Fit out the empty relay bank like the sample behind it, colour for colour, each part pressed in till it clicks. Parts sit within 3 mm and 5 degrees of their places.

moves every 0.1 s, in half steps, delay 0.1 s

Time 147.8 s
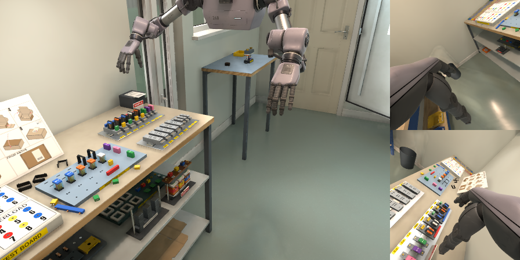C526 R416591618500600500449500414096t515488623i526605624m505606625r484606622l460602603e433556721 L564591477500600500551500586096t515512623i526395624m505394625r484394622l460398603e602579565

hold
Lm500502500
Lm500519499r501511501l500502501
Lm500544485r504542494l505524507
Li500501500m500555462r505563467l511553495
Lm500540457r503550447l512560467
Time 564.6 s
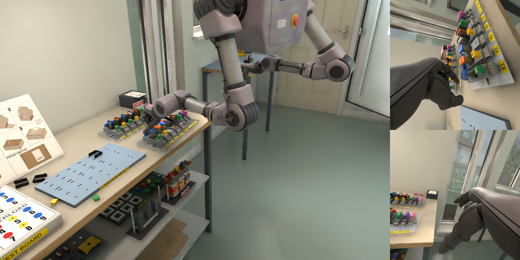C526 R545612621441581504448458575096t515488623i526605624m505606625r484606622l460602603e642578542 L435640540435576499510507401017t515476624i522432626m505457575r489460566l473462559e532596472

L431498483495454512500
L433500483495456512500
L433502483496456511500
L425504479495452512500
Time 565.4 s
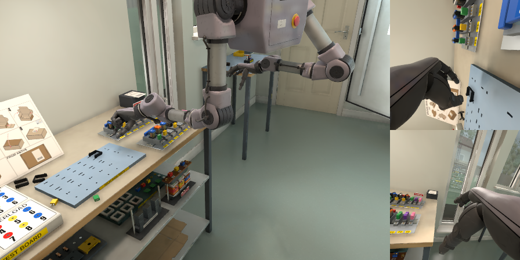C526 R545612621441581504448458575096t515488623i526605624m505606625r484606622l460602603e642578542 L404641529442564450571509430017t515476624i522432626m505457574r489460566l473462559e507600487

L409532475495444512500
L431534480496458511500
L459534485497474505500
L484526493498488501500
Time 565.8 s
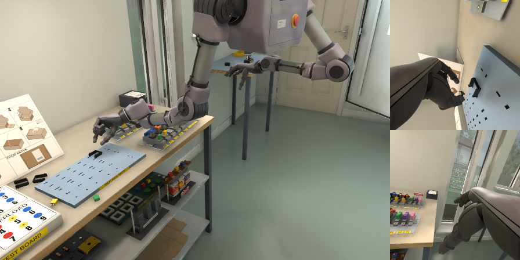C526 R545612621441581504448458575096t515488623i526605624m505606625r484606622l460602603e642578542 L388647524458558430590514458017t515476624i522432626m505457574r489460566l473462559e489597500

hold
L499504498
hold
hold
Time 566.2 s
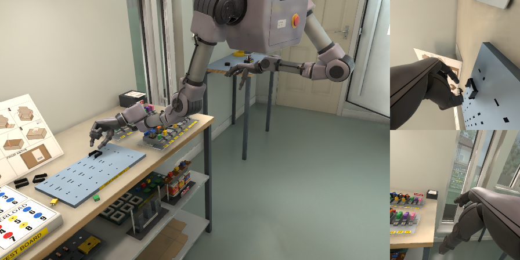C526 R545612620441581504448459575096t515488623i526605624m505606625r484606622l460602603e642578542 L387649523461558429591514461017t515476624i522432626m505457574r489460566l473462559e488596501

hold
L501506502500502500500t500502500i500498500
L504512505t500506500i500494500
L504516505500502500500t501508500i501492500
L503516503500502500500
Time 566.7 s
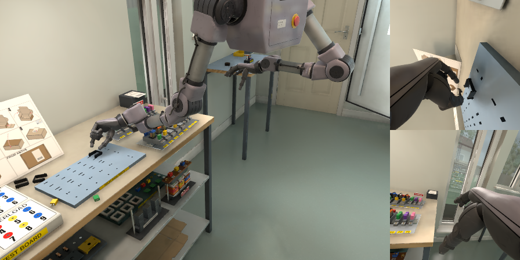C526 R545612620441581504448459575096t515488623i526605624m505606625r484606622l460602603e642578542 L387651524460558429591514460022t515479624i523428626m505457574r489460566l473462559e488596501

L501518502t500503500
L502520499
L500518500
L500518500
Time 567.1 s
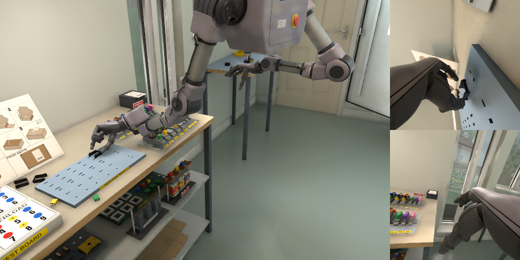C526 R545612621441581504448458575096t515488623i526605624m505606625r484606622l460602603e642578542 L388655524459558429590514459029t515484624i523423626m505457574r489460566l473462559e487596502

L500516500
L500512500
L500506500
hold
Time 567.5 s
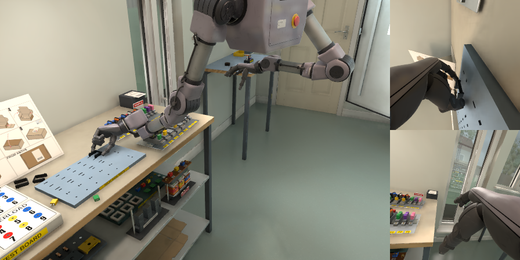C526 R545612621441581504448459575096t515488623i526605624m505606625r484606622l460602603e642578542 L388657524459558429590514459029t514484624i523423626m505457574r489460566l473462559e486595503

L500502500
hold
Lt502501500
hold
Lt502498500i500502500
Lt501495500i499505500
hold
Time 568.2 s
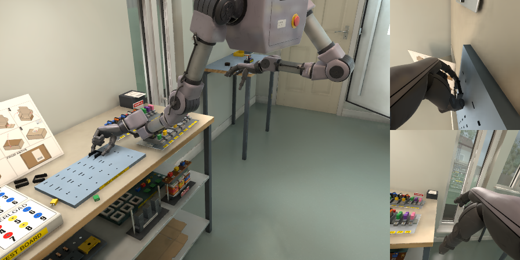C526 R545612620441581504448459575096t515488623i526605624m505606625r484606622l460602603e642578542 L388658524459558429590514459027t514483624i523425626m505457574r489460566l473462559e485595504

Lt501495500i499505500
Lt501496500i499505500
Li500505500
Lt501500500i500503500
Lt501495499i499506498m500500499
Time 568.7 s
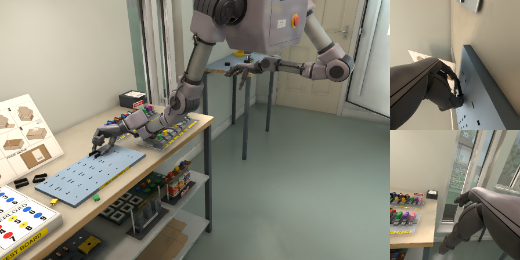C526 R545612621441581504448458575096t515488623i526605624m505606625r484606622l460602603e642578542 L387658524459558429590514459021t514479624i522430626m505457574r489460566l473462559e485595504

Lt501488498i499512497m500500497r500500497l500500497
Lt501490499i499509498
Lt501492499i499507499m500500497r500500497
Lm500500497r500500497l500500498
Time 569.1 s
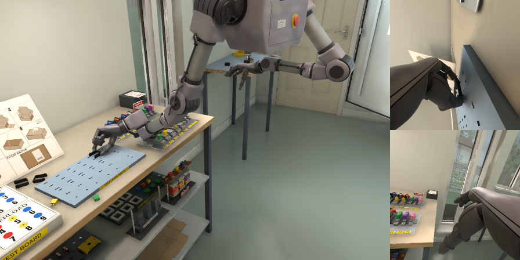C526 R545612621441581504448459575096t515488623i526605624m505606625r484606622l460602603e642578542 L388658524459558429590514459019t514478624i522432626m505456571r489460562l473462556e485595503

Lm500500497l500500498
Lt502491498i499509497m500500497r500500497l500500498
Lt502493499i499507498m500500497r500499497l500499498
Lm500500497l500499498
L500498500m500500497r500499498l500499498
L500486500r500499499
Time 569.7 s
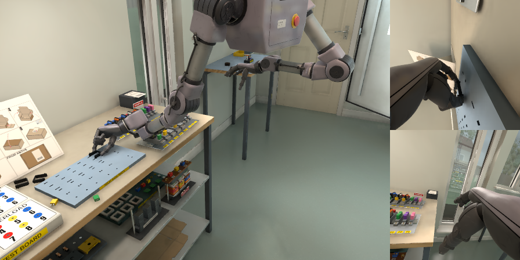C526 R545612621441581504448459575096t515488623i526605624m505606625r484606622l460602603e642578542 L388658524459558429590514459019t514478624i522432625m505456566r488459558l473461553e485595503

L500468500
L500444500m500499499r500499499l500499499
L500426500
L500426500t501491498i499508498
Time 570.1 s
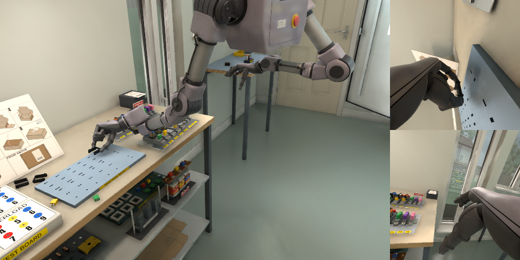C526 R545612621441581504448459575096t515488623i526605624m505606625r484606622l460602603e642578542 L388651524459558429590514459020t514478624i522432625m505456564r488458557l472461552e488596501

L500440500t501490498i499510498
L500464500t501488498i499511497m500500499
Lt501493499i499507498
Lt502493499
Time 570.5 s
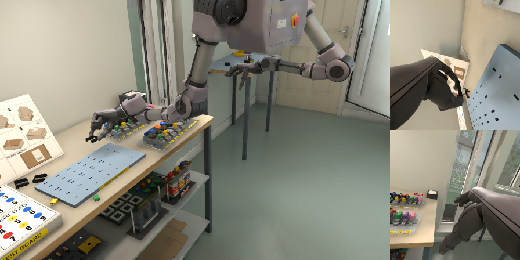C526 R545612621441581504448459575096t515488623i526605624m505606625r484606622l460602603e642578542 L388639524459558430590514459019t514478624i522432626m505455563r488457556l472460551e491597498

hold
Lm500500501 B499501500
L500500500 B497509500
B494523500
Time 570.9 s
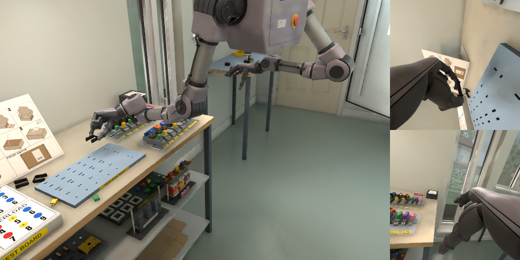C526 R545612620441581504448458575096t515488623i526605624m505606625r484606622l460602603e642578542 L388639524459558429590514459020t514478624i522432625m505455563r488457556l472460551e491597498

B490538500
B487549500
B485555501
B486553501
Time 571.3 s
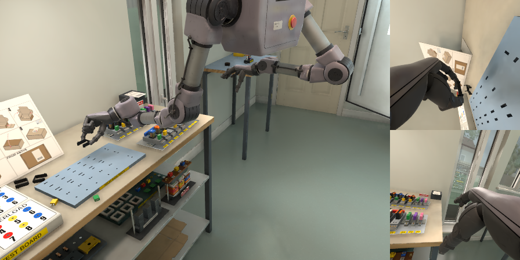C526 R537612606441581504448459575096t515488623i526605624m505606625r484606622l460602603e632578525 L379639509459558429590514459020t514478624i522432625m505455564r488457556l472460551e481597481

B488546501
B491532500
B495516500
hold
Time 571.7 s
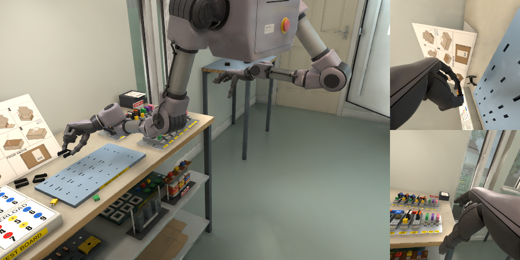C526 R528612590441581504448459575096t515488623i526605624m505606625r484606622l460602603e625578512 L370639493459558429590514460020t514478624i522432625m505455564r488457556l472460551e474597468

hold
hold
hold
hold
